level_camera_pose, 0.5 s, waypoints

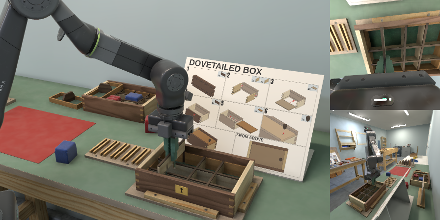R 5 578 951, 0 100 0, 89 0 -46, 5. Base. Camera 1504, -1 42 91, 100 2 0
R501644488500600500589500454005 B500500500

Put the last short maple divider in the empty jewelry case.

R501645488500600500589500455000
